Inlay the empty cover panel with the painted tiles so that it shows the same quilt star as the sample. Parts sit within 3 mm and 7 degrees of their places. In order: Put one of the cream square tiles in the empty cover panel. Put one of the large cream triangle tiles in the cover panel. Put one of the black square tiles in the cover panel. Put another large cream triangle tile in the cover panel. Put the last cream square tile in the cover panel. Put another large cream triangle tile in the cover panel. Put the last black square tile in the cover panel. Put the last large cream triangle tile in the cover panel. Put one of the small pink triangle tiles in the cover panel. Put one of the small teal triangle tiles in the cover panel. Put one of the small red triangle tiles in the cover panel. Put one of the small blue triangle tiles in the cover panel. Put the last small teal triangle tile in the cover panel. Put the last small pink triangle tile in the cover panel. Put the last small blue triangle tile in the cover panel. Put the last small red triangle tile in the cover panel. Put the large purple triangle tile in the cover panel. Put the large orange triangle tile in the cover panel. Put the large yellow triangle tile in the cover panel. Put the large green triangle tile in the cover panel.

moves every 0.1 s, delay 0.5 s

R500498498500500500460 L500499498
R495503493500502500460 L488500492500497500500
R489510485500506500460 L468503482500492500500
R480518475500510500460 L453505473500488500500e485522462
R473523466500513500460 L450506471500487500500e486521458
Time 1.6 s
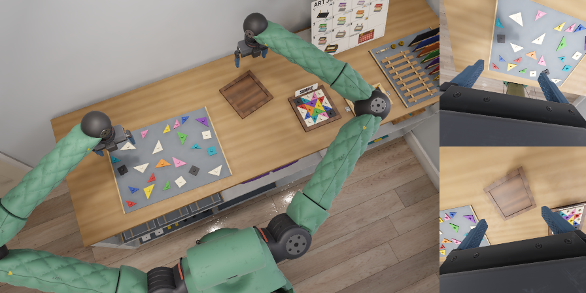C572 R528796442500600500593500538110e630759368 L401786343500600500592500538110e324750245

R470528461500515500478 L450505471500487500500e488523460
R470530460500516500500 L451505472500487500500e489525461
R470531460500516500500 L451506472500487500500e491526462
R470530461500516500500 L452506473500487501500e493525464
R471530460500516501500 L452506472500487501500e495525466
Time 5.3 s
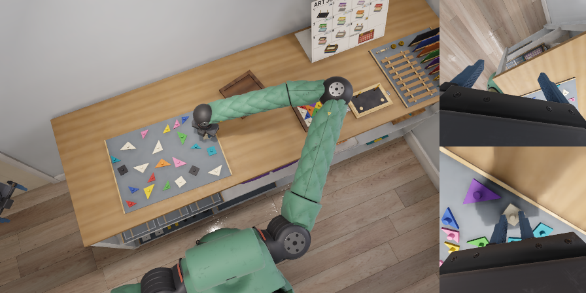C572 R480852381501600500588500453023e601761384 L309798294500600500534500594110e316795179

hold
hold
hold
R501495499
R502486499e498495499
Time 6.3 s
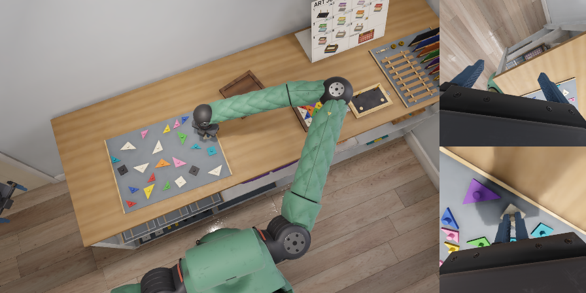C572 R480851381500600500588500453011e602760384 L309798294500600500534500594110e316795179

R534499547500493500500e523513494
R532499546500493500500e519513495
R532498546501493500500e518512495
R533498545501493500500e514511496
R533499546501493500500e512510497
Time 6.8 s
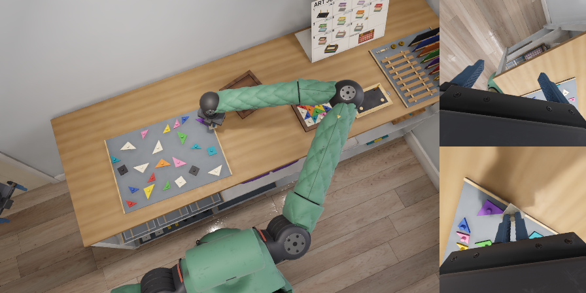C572 R489844393500600500591500460011e610760380 L309798293500600500534500594110e316795179

R533500546500493500500e509510498
R533499546500493500500e506509499
R532499545501493500500
R532499545501493499500
R532499543501494499500
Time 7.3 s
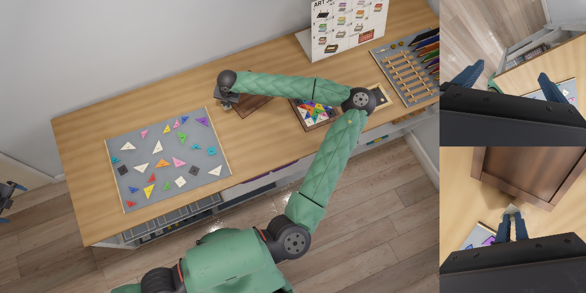C572 R507844420500600500596500473011e624767375 L309798293500600500534500594110e316795178

R529498540501494500500e498506503
R524500533501495500500e496505504
R516504523500496500500e494504505
R509506512e493503505
R505503505
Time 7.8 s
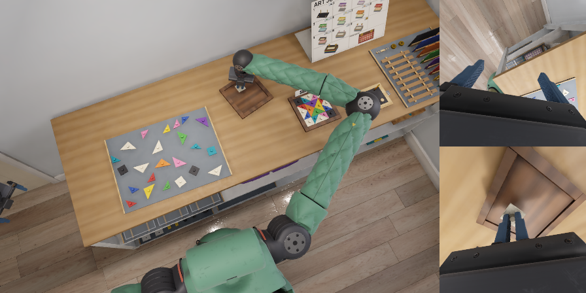C572 R523844443500600499599500485011e628772374 L309798293500600500534500594110e316795178

hold
hold
hold
hold
hold
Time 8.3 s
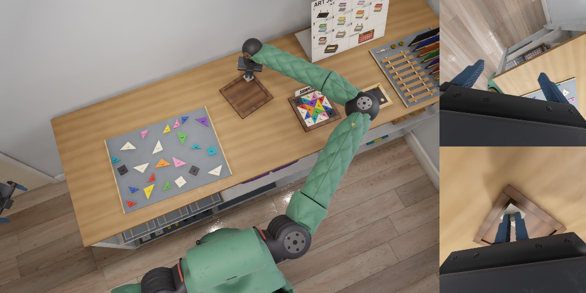C572 R531847454500600499600500490011e628773375 L309798293500600500534500594110e316795178

R501500500
hold
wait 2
R501507499
R501514498
R502515498
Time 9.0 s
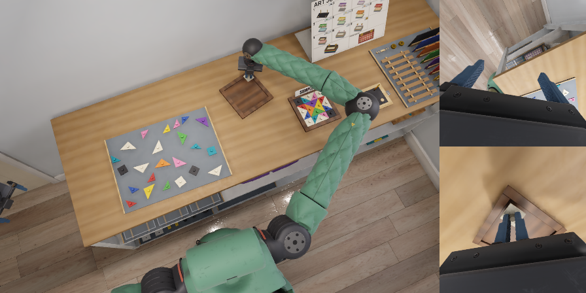C572 R531847454500600500600500490011e628773375 L309798293500600500534500594110e316795178

R502510499
R501504502
R501501503
R501500502
R502500501501500500510
R502500500501500500506
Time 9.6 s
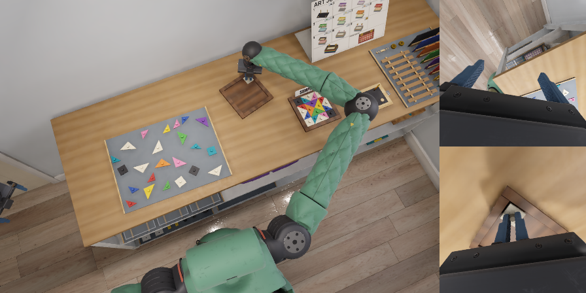C572 R531852454500600500600500490011e628776375 L309798294500600500534500594110e316795178

hold
R501499500
R501497500
R501489499
R500481497500500500507
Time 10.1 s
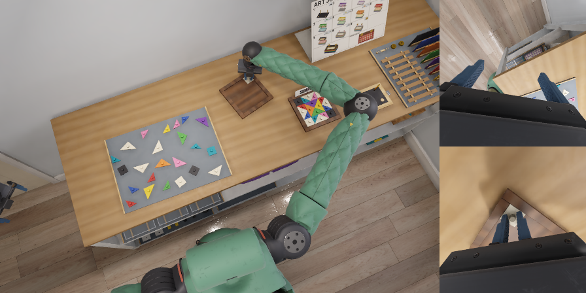C572 R531853455500600500600500490021e628776375 L309798293500600500534500594110e316795178

R497479488500502500500
R493483475500505500500e501491497
R489490461500508500500e503492496
R485494452500510501500e504495496
R484498446499511501500e505497496
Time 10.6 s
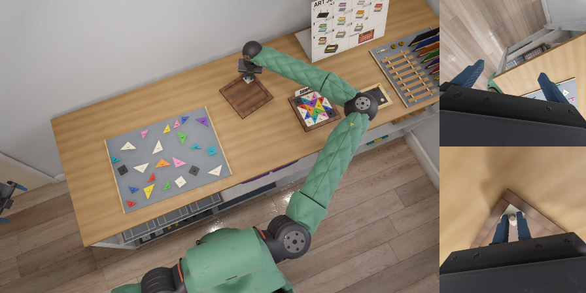C572 R531849455500600500600500490020e628775375 L309798293500600500534500594110e316795178

R483499445499511500500
R483500445499511500500
R483500446500510500500
R484499446500510500500e497494500
R484499446499511500500e495492501
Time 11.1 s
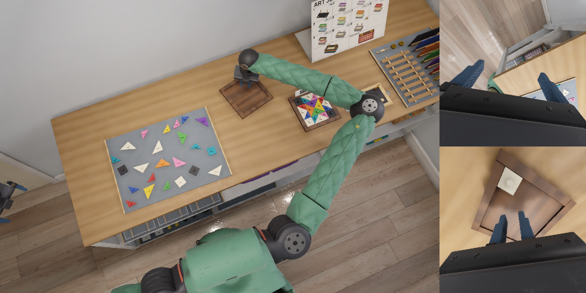C572 R524844435500600501597500477024e633771371 L309798293500600500534500594110e316795178

R484499447499511501500e494493502
R483499447499511501500e491493504
R483499446499511500500e487491506
R484499446499511500500e484491507
R483499446500510500500e482491509
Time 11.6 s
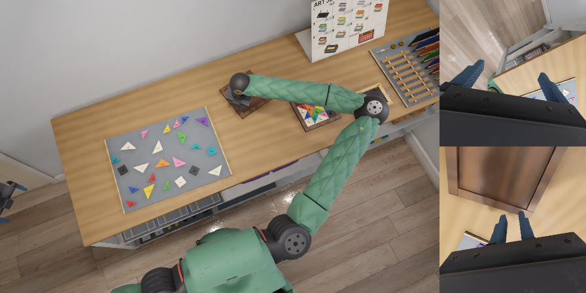C572 R515845407501600501591500458024e634769369 L309798293500600500534500594110e316795178

R483499446500511501500e479488509
R483499447499511501500e476487510
R484499446499511500500e472485511
R483499446500510500500e467484512
R484499448500510500500e465484512
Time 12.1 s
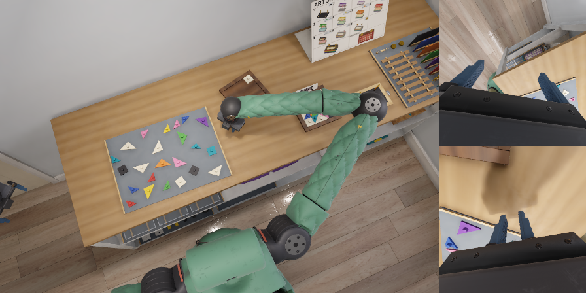C572 R506845380501600501581500441024e629764371 L309798293500600500534500594110e316795179

R485499452499509501500e465485510
R487500458499508501500
R491503468499506500500
R495505480499504500500
R498504490
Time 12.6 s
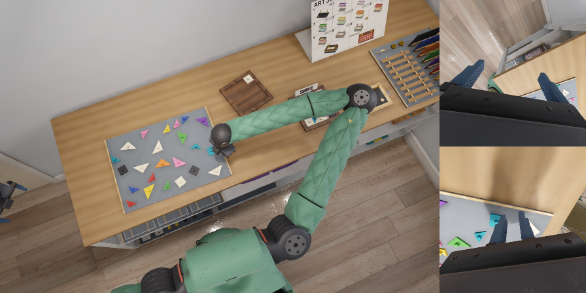C572 R497845355501600501570500428024e618757375 L309798293500600500534500594110e316794179

R500501496500501501500
hold
hold
R500509500
R500518500
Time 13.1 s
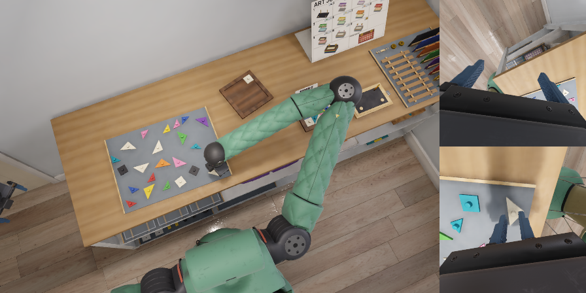C572 R491846338500600500561500421024e604751379 L309798294500600500534500594110e315794179

R500516500e490507507
R501508499
R501502499
hold
hold
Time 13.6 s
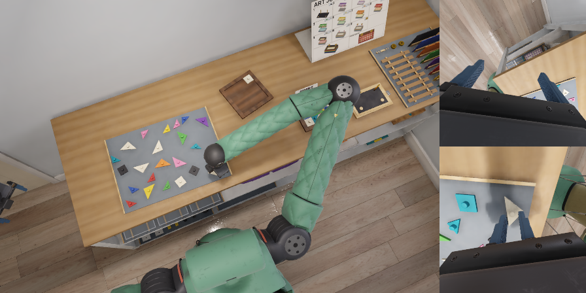C572 R491850338500600500561500420024e602753381 L309798293500600500534500594110e316795179

R501499500500500500476
hold
hold
hold
R501498499
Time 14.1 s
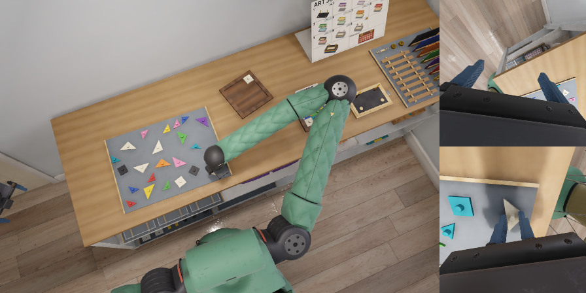C572 R491853338500600500561500420024e601754381 L309798293500600500534500594110e316794179

R501490499
R502481501
R505479512
R508483525
R511490539500499500500e525508492
R513495549500498500500e526511492
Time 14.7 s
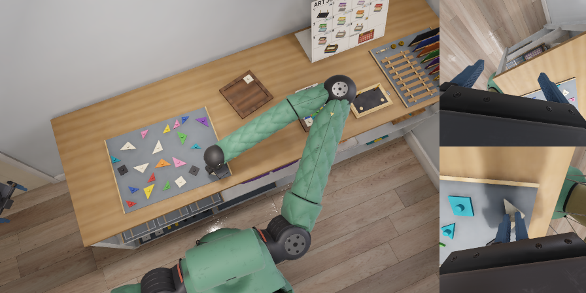C572 R491852338500600500561500420011e601754381 L309798293500600500534500594110e316794179

R514498554500498500500e525513493
R514499554
R515499555501498500500
R514499554
R514499554501498500500e509509498
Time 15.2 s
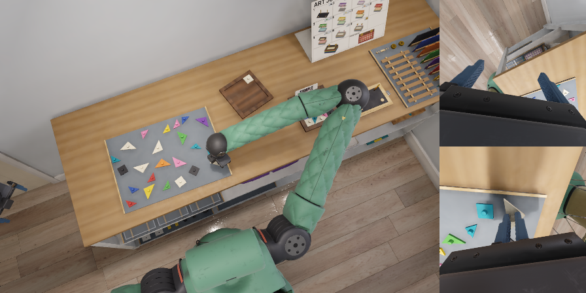C572 R495845353500600500562500421011e614755376 L309798293500600500534500594110e315794179

R514499555e506507499
R514499554501498500500e504507500
R515499555e501509502
R515499555501498500500e499507503
R515499555e495507505
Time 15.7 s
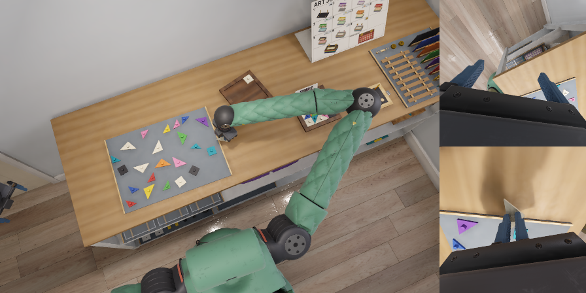C572 R501845378500600499564500423011e624762373 L309798293500600500534500594110e316795179

R514499554500498500500e493505506
R514498554
R514498555501498500500
R514499553
R513499549501499500500e486502509
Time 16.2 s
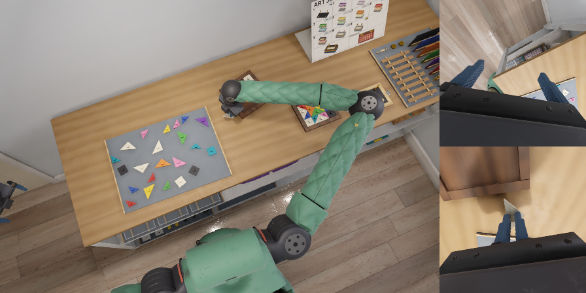C572 R509845407500600500566500425011e628765372 L309798293500600500534500594110e316795179

R511500541501499500500
R508504530
R505508520501499500500
R503506510
hold
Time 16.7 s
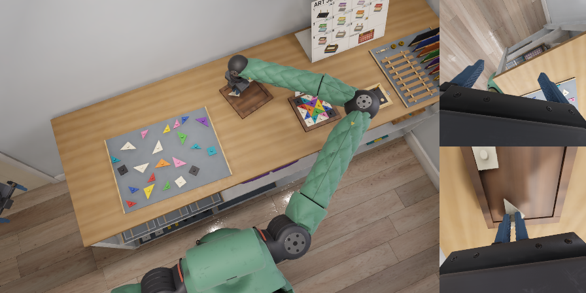C572 R517845438500600499568499427011e625768375 L309798294500600500534500594110e316795178

hold
hold
R501505500
R501511500500501500500
R501513499
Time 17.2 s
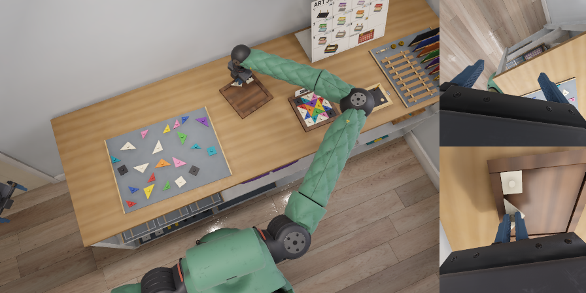C572 R519847447500600500569500428011e622770377 L309798294500600500534500594110e316795178

R501508500
R501504501
R501502502
hold
R501500500500500500510
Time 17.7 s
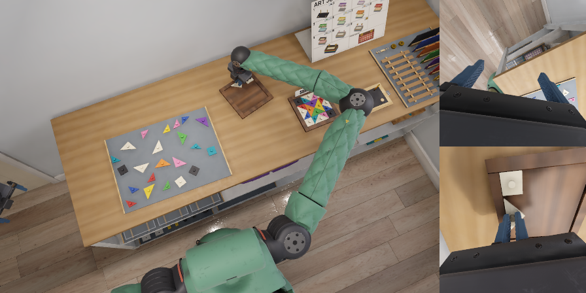C572 R519851447500600500569500427011e622771377 L309798293500600500534500594110e316795178

R501499499500500500506
hold
hold
R501498500
R501489500
